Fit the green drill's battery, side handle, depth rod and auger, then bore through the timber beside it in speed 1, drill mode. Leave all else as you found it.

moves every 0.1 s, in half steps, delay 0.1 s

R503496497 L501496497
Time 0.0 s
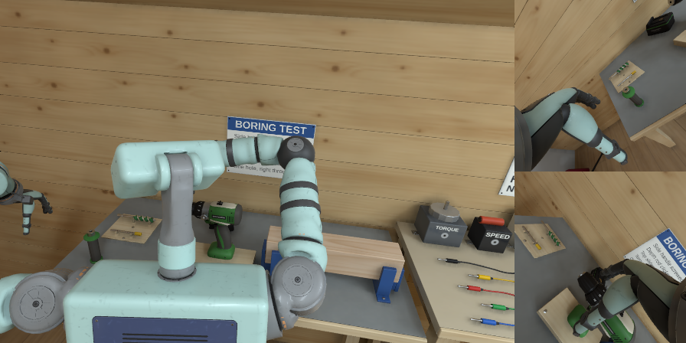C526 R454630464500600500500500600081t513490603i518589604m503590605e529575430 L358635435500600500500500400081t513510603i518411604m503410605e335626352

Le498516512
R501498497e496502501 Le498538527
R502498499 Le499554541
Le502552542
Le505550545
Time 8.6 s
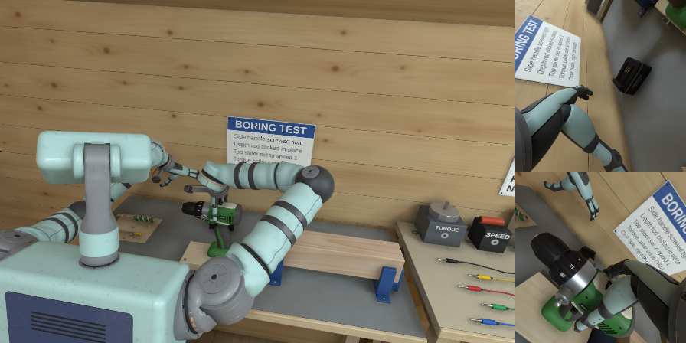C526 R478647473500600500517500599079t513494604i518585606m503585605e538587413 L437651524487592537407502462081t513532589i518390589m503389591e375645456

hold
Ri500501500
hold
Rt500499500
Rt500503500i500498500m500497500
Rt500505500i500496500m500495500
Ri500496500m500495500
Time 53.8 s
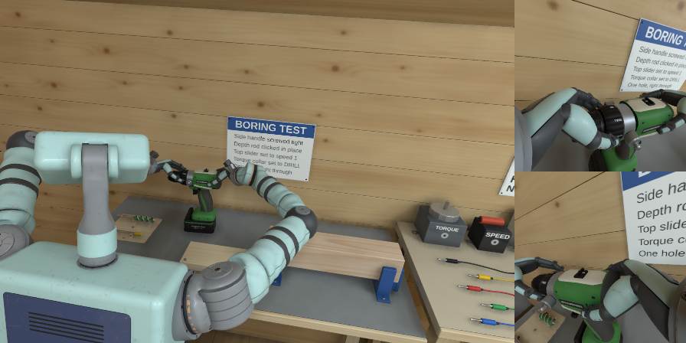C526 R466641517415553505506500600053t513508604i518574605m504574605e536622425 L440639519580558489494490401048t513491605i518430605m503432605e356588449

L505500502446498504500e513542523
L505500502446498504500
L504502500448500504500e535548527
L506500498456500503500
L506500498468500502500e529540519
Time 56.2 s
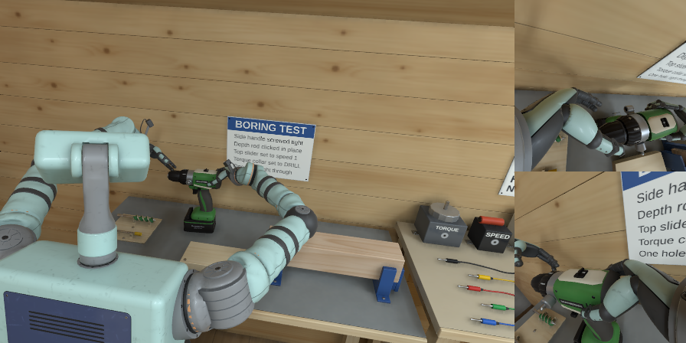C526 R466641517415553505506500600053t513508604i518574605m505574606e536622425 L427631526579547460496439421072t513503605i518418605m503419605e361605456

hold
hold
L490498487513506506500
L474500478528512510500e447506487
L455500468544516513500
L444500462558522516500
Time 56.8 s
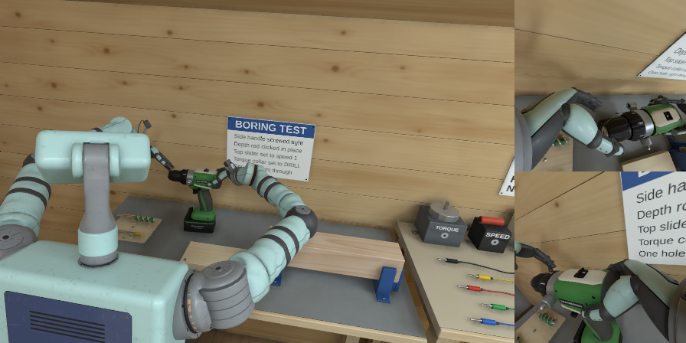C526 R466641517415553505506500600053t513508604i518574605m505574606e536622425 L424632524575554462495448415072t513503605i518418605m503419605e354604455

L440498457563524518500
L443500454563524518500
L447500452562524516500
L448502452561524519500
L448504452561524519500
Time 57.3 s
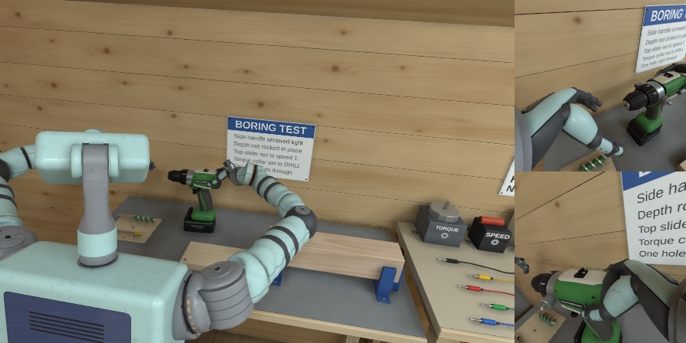C526 R466641517415553505506500600053t513508604i518574605m505574606e536622425 L405633513557582493477507403072t513503605i518418605m503418605e323605436

L448506452561524519500t500498500i500503500m500503500
L450510449562524521500t500496501m500502500
L452510450558522522500t500486501i499509501m500505500
L461508457549518521500t499497500i500503500
L473508465539516517500i500504500m500505500
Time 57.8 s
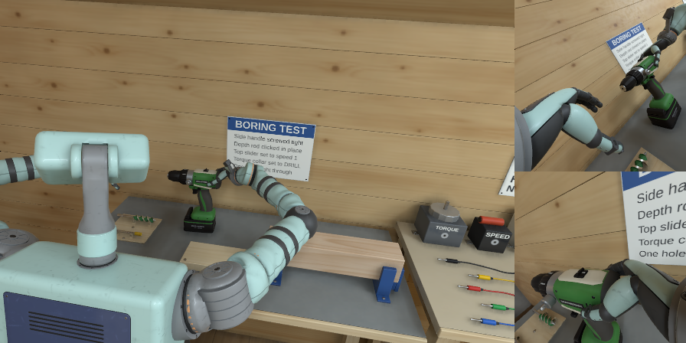C526 R466641517415553505506499600053t513508604i518574605m505574606e536622425 L390636501542585532452551429059t513495606i518424606m503422605e309604416

L487508477523510510500t500502499
L495504487511506506500
Lt500501500
L505498496500500500500t500491500i500507500m500504500
L505498496t500499500i500500499m500501500
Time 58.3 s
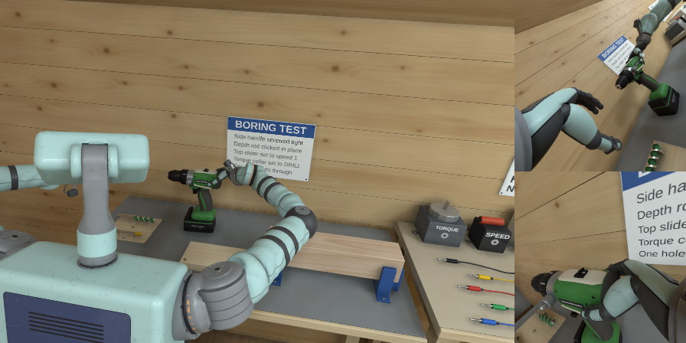C526 R466641517415553505506499600053t513508604i518574605m505574606e536622425 L386637498539581543443558441058t513497605i518426606m503426605e308603411

Lt500492500i500504500m500503500
Lt500503500i500497500m500498500
L502496499505502502500
L498494505517504504500i500497500
L489494511530508510500
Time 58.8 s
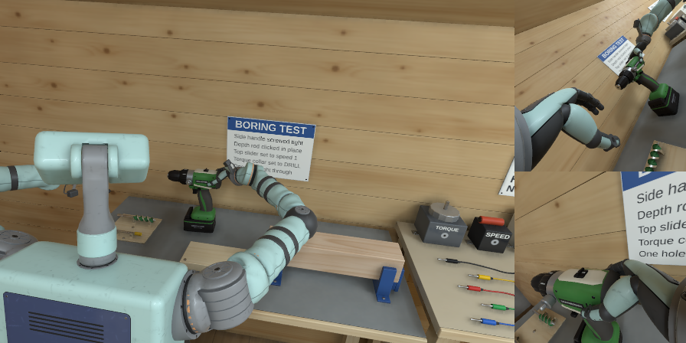C526 R466641517415553505506499600053t513508604i518574605m505574606e536622425 L385637498539580545443559444054t513494605i518428606m503427605e307603411

L484494513545514516500
L478494509558522522500
L476498499567528527500
L478508483572536534500
L479520463573544538500
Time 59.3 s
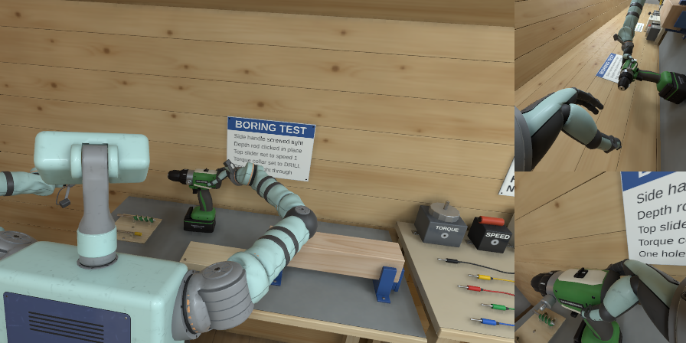C526 R466641517415553505506499600053t513508604i518574605m505574606e536622425 L380636501537560571426565483056t513495605i518427606m503426605e307604409

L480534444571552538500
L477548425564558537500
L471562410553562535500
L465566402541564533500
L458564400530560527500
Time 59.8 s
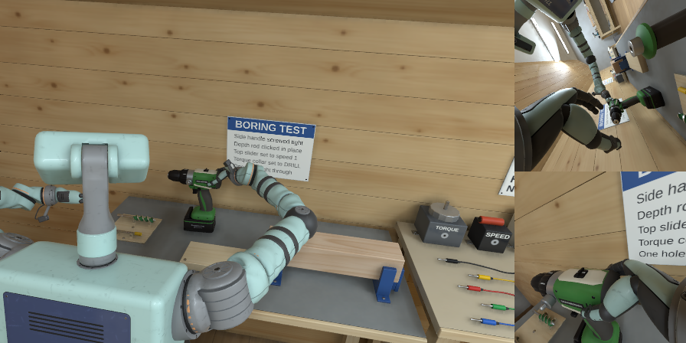C526 R466641517415553505506499600053t513508604i518574605m505574606e536622425 L372649482564526572423520561056t513495605i518427605m503426605e305604405

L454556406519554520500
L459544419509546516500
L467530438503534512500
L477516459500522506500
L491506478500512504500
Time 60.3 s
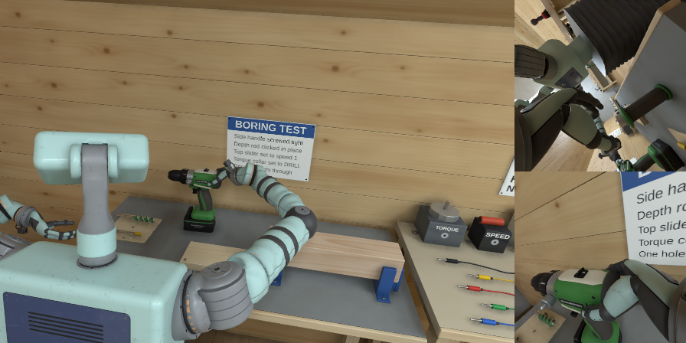C526 R466641518415553506506499600053t513508604i518574605m505574606e536622425 L361662460585530544454500589056t513495605i518427605m503426605e305604403

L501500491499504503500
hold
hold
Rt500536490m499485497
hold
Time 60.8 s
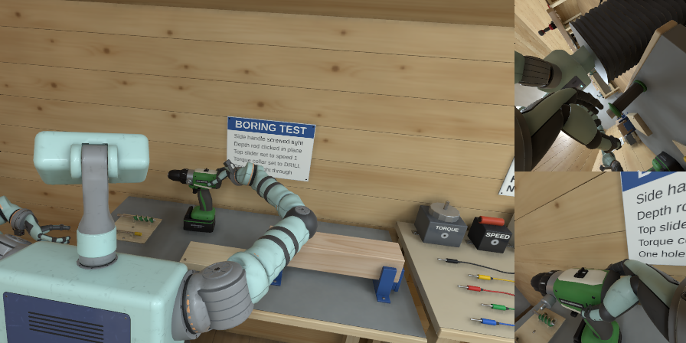C526 R466641518415553506506499600053t513508604i518574605m505574606e536622425 L360663458586531541457500590056t513495605i518427605m503426605e305604403

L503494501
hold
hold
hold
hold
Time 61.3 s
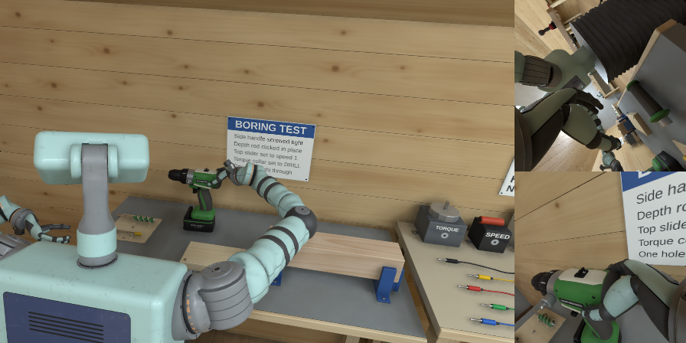C526 R466641518415553506506499600053t513509604i518574605m504574605e536622425 L360663459586531541457500590056t513495605i518427605m503426605e305604403

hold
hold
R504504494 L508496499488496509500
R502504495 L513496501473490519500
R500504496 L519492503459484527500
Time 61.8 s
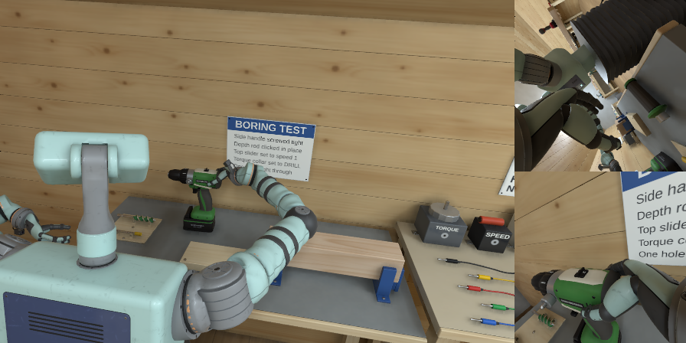C526 R466641518415553506506499600053t513509604i518575605m504574605e536622425 L360663459584535541455502589056t513495605i518427605m503426605e305604403

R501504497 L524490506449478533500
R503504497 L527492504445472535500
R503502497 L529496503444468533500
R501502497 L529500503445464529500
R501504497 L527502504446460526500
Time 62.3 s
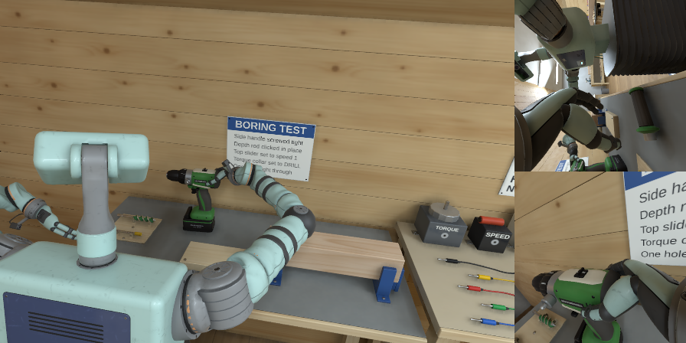C526 R465641518415553505506499600053t513509604i518574605m504574605e535622426 L366664460557577529430526566056t513495605i518427605m503426605e305603404

R500502496 L526508505446456521500
R500502496 L526512505445454520500
L525514507446454517500
L523518508448452514500
L520520507451454511500
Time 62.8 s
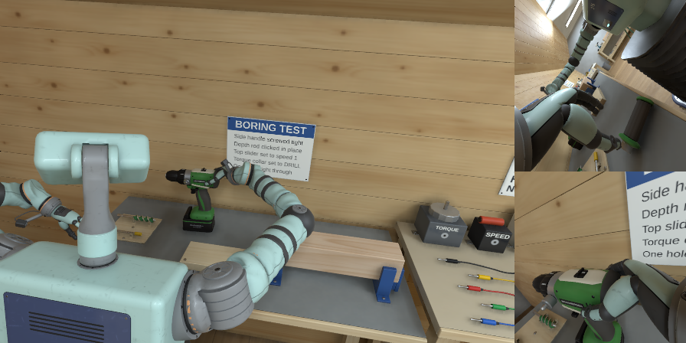C526 R464641518415553505506499600053t513509604i518574605m504574605e534622427 L372668462533594502406532515056t513495605i518427605m503426605e306606408

L517520504458460508500i500501500m500502500
L512518502474472506500t500499500i500502500m500501500
L508516499488486503500t500489500i500508500m500504500
L504510499t500498500i500501500m500501500
L501504497t500492499i500506499m500504499
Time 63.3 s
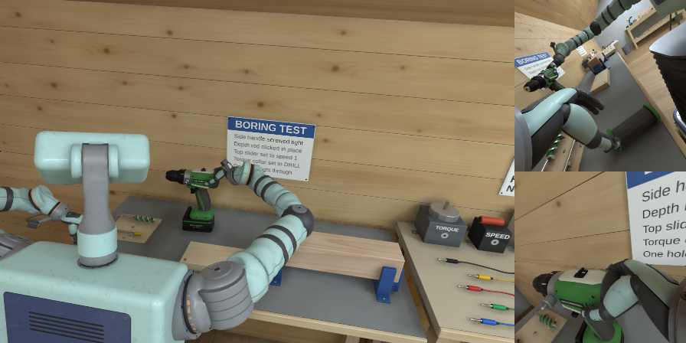C526 R464641518415553505506499600053t513509604i518574605m504574605e534622427 L375674463529594484405526481048t513490605i518431606m503428605e306609411

Lt500504499i500497500m500499500
L503498497m500499500
Lt500505500
hold
L503500497t500498500i500502500m500502500
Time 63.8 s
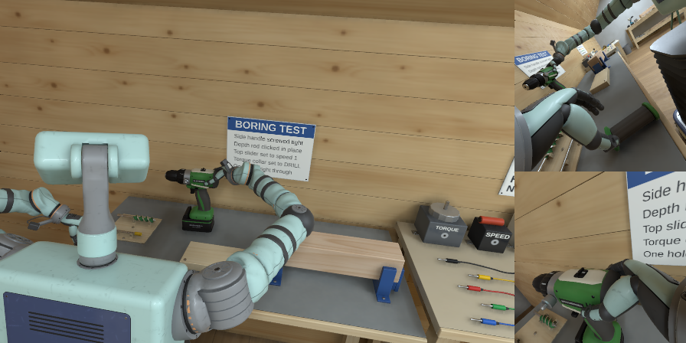C526 R463641518415553505506499600053t514509604i518574605m504574605e534622427 L375675463530594484405526481051t513493604i518429606m503428605e306609411

Rt498536490i499474497m501484497 L510518492499502503500t500491500i500504500m500503500
L515536490t500498500i500501500m500502500
L515538490t500495500i500503500m500502500
L513534490500502500500t501488498i500509499m500505499
L513530490t500499500i500501500m500501500
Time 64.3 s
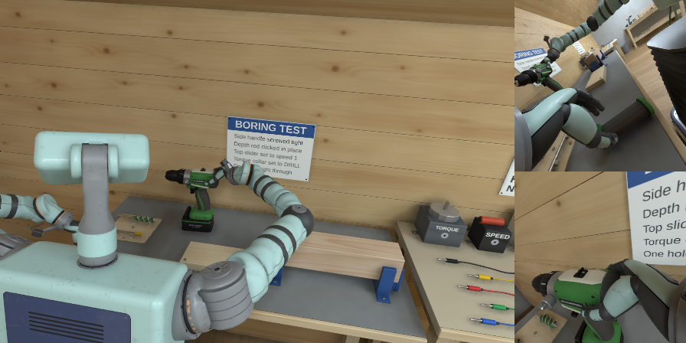C526 R463641518415553505506500600053t513508604i519574605m505574605e534622427 L377683461528594483405525482043t513487604i518432606m503431605e306614414

L512526491t500503500i500499500m500501500
L509516494
L507506495
Lt500502500
hold
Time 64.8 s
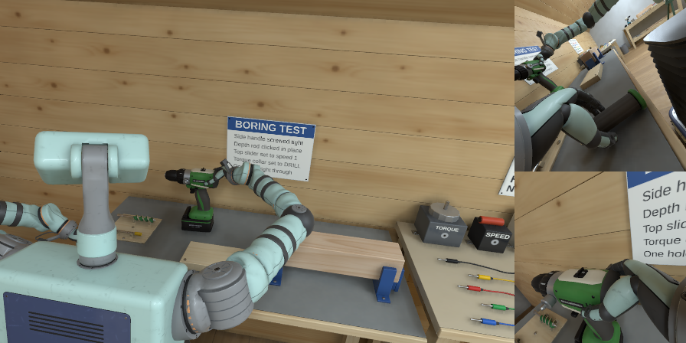C526 R463641518415553505506500600053t513509604i519574605m505574605e534622427 L379689460528594483405526483041t513487604i518433605m503433605e307616416

hold
hold
Lt500498500i500502500m500501500
Lt500495500i500505500m500505500
Li500505500
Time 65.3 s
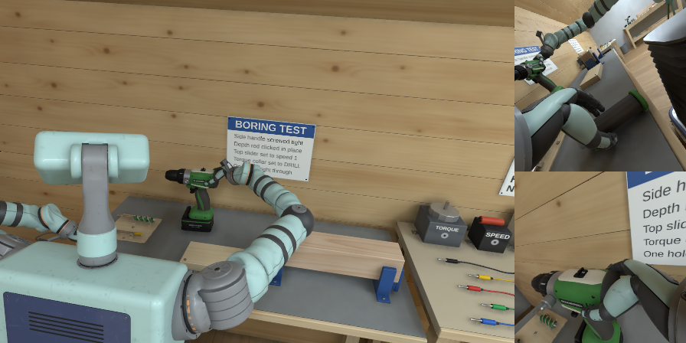C526 R463641518415552505506499600053t513509604i519574605m505574605e534622427 L379689460528594483405526483041t513487604i518434605m503434605e307616415

Lt500495500i500505500m500505500
Lt500496500i500505500m500504500
Lt500496500i500505500m500504500
Lt500499500i500501500m500504500
L501498497t500501500m500502500
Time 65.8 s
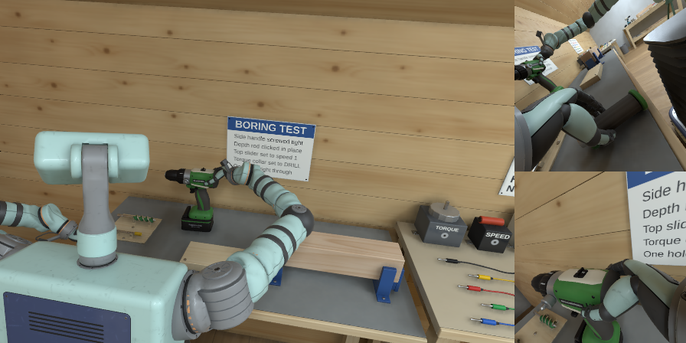C526 R463641518415552505506499600053t513509604i519574605m505574605e534622427 L379689460528594483405526483029t513482604i518440606m503440605e307616415

Lt500491498i500507498m500502499
Lt501479495i499515496m500505498
Lt503470489i499520493m500508497
L504496499t503471490
Li499520493m501509497
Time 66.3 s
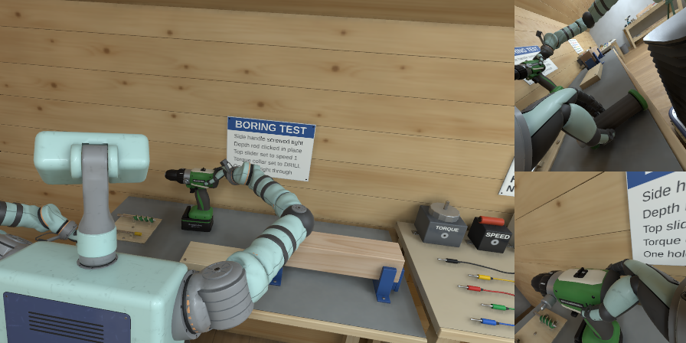C526 R463641519415552505506499600053t513509604i519574605m505574605e534622427 L379689460528594483405526483026t513480604i518442605m503442605e307616416

Rt499535490i498473496
hold
L503494497
L503474497
L502448499
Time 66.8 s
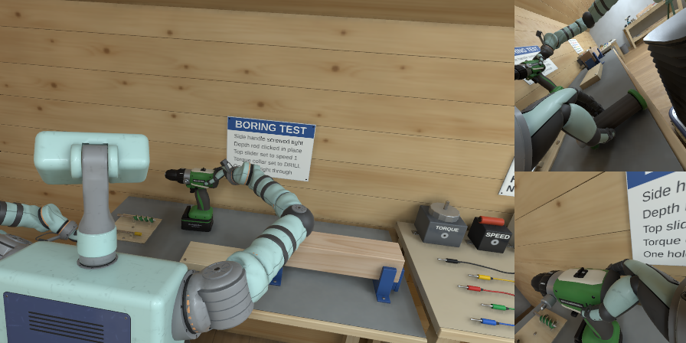C526 R463641519415552505506499600053t513509604i519574605m505574605e534622427 L379689460528594483405526483025t513480604i516442605m504442605e307616415

L506428500501502497500
L513416499501504493500
L534414504499514477500
L560416510500526457500
L575422520499530444500
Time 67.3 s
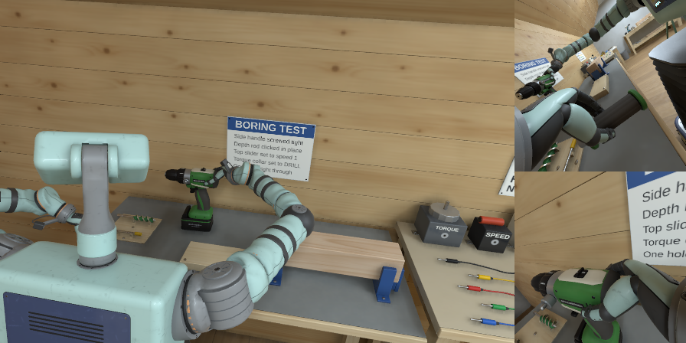C526 R463641518415552506506499600053t513509604i519574605m505574605e534622427 L384668461539590481408538490025t513480604i516442605m504442605e307612415

L581428526499530438500
L588438532497526432500
L592448537496520431500
L594456542494514431500
Rt500535490 L598464547491510435500
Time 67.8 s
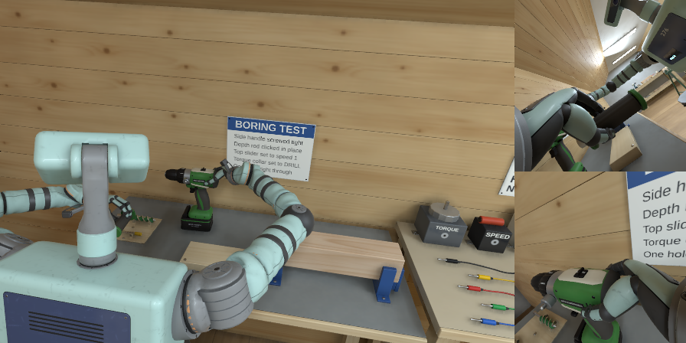C526 R463641519415552506506499600053t513509604i519574605m505574605e534622427 L405651468574559467440580508025t513480604i516442605m504442605e316629431

L601472548490504437500
L602476550492498441500
L600478551492492447500
L595482548492488454500
L570488541493488466500
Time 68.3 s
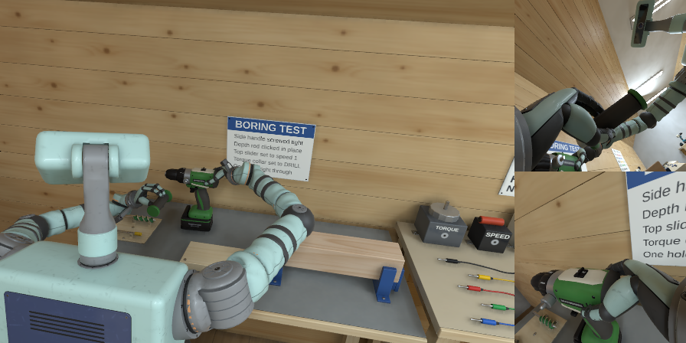C526 R464641519415552506506499600053t514509604i519575605m505574605e534622427 L434641484592503462498600502025t513480604i516442605m504442605e353656449

L540494531497492482500
L518496519
L507498508
L503498501
hold
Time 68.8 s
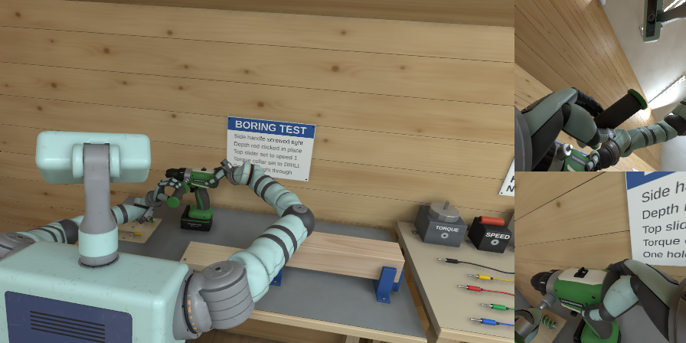C526 R464641519415552506506499600053t514509604i519575605m505574605e534622427 L442640491594491466510599500025t513480604i516442605m504442605e362657451

hold
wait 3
L502498495
hold
hold
L505492507501498504500
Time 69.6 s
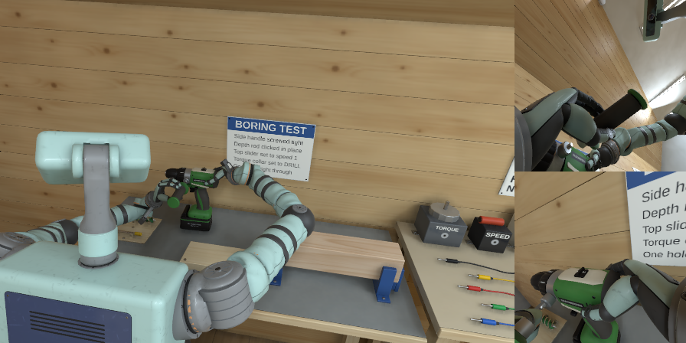C526 R464641519415552506506499600053t514509604i519575605m505574605e534622427 L442640491594491466510600500025t513480604i516442605m504442605e362658450

L507490517504496509500
L507490517
L505492513
L504494509501500502500
L502494506500500504500
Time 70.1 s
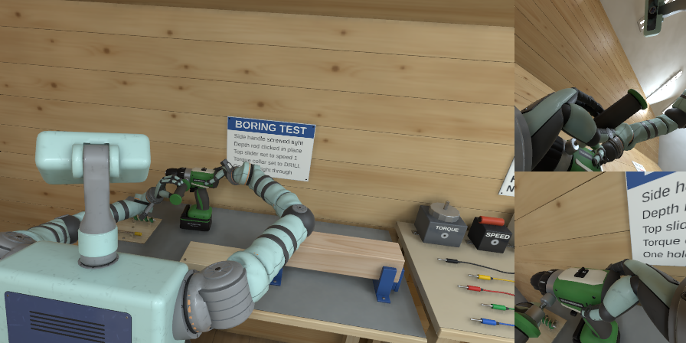C526 R464641519415552506506499600053t514509604i519575605m505574605e534622427 L443639496594495468506600502025t512480604i516442605m504442605e365654453

Rt501535490 L503494501501500514500
L501494497502498527500
L503494497502498532500
L503494497503500533500
L505492496504500543500
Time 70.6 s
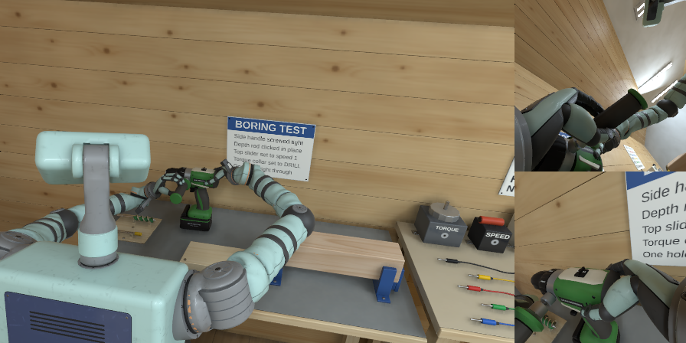C526 R464641519415552506506499600053t514509604i519575605m505574605e534622427 L443639497594514468486599503025t513480604i517442605m504442605e359647454

L505490496504498554500e470426512
L506490498505498561500e477414511
L507490497505498562500e489412511
L509490496505498562500e504412509
L509492496504498563500e518410508
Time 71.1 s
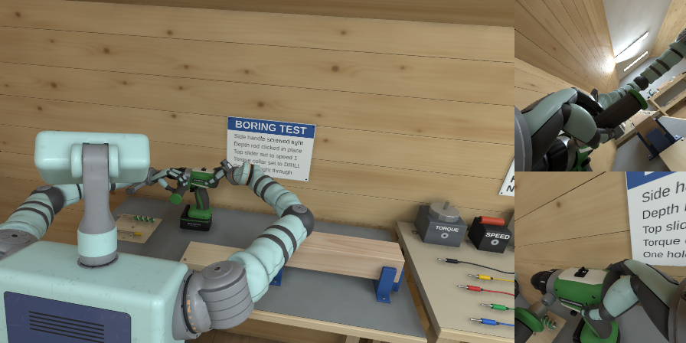C526 R463641519415552506506499600053t514509604i519575605m505575605e534622427 L443639496574561471438578506025t513480604i517442605m504442605e353625456

L509492496504498563500
L511494496505500562500
L512494497505500562500
L512494497506498564500
L511496496506498564500
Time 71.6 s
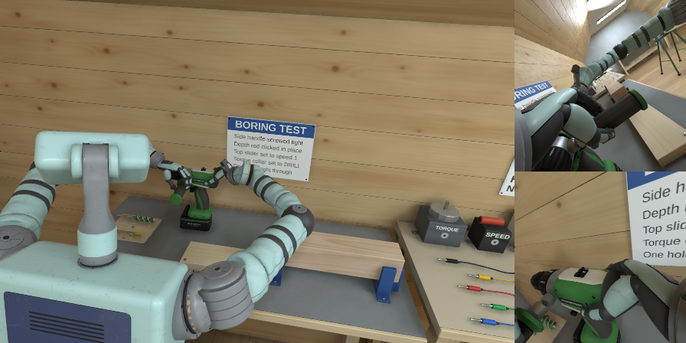C526 R463641519415552506506499600053t514509604i519575605m505575605e534622427 L443639497527593474405530508025t513480604i517442605m504442605e364602457

L511498496505498562500
L511498496504498554500
L510498492503500544500
L506498489502500527500
L503498486
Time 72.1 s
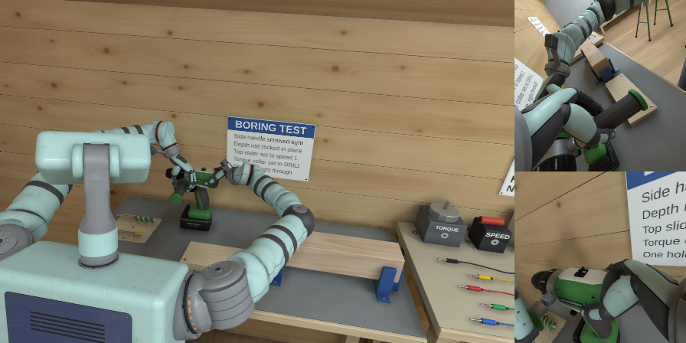C526 R464641519415552506506499600053t514509604i519575605m505574605e534622427 L443639496480595478402481507025t512480604i516442605m504442605e383592454

hold
hold
L501498491
hold
hold
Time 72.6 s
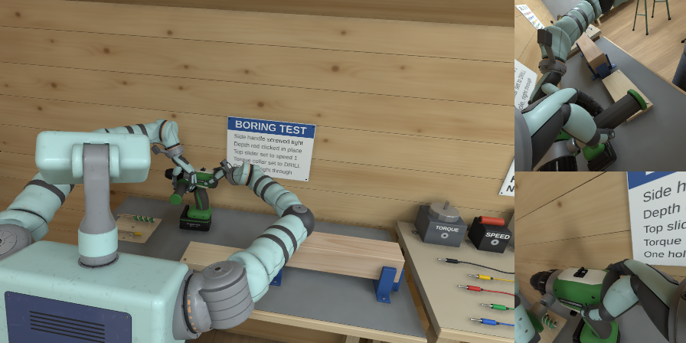C526 R463641518415552505506499600053t514508604i519574605m505574605e534622427 L443639495478595478402479506025t512480604i516442605m504442605e382592454

L501498493497500499500
L500498494496498500500t503478493i501515496m500506498
Lt501492498i501505499m500502499
Lt500501500i499500500m501500500
Lt500502500i499499500m500499500
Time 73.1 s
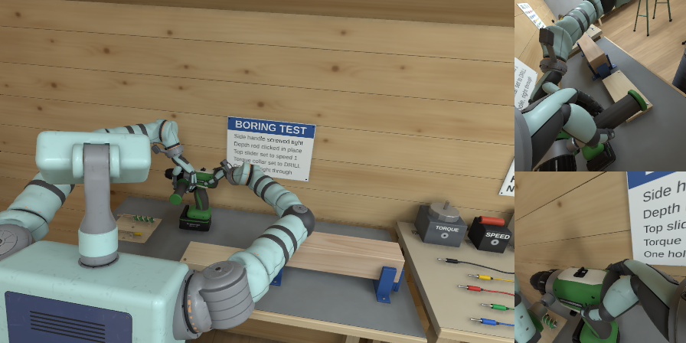C526 R463641518415552505506499600053t514508604i519574605m505574605e534622427 L443639495478595477402479505027t511480604i517441605m503441605e383592454

L501500493t501502500i499499500m500499500
Lt501502500i500498500m500498500
Lt501506500i500495500m500495500
Lt501505500i501496500
Lt501503500m500498500
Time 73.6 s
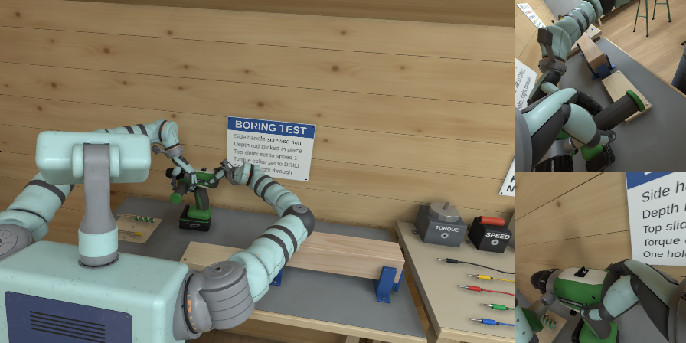C526 R464641519415552506506499600053t515509604i519574605m505574605e534622427 L443639495478595476402479506033t512484604i516438605m504438605e382592454

Li501500500
L500498496501500497500t500499500i501500500
L498498494505500485500
L495496493509502468500
L492496490513500447500m500499500
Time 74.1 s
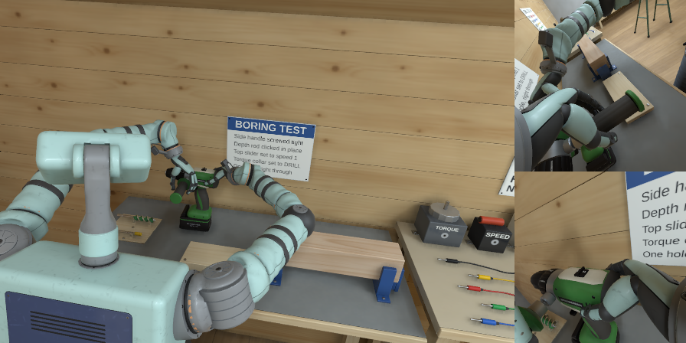C526 R464641519415552506506499600053t515509604i519574605m505574605e534622427 L443639495486597479401487506038t512486604i517435605m504436605e374593454

Rt499535490 L491498488518498431500
L489498489518496422500
L489498489514494417500
L492500490512494416500
L493504492507494415500
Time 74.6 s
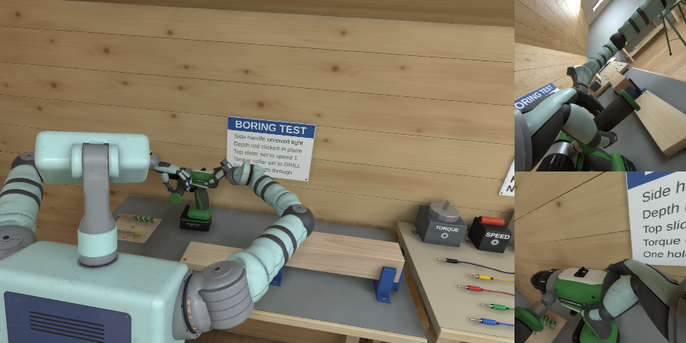C526 R463641519415552506506499600053t514509604i519574605m505574605e534622427 L443639493545589493411545505038t512486604i517435605m504435605e347608453

L494508496502496413500
L495510498498498415500
L496510500496498426500
L499508498496498441500
L501504497497500460500
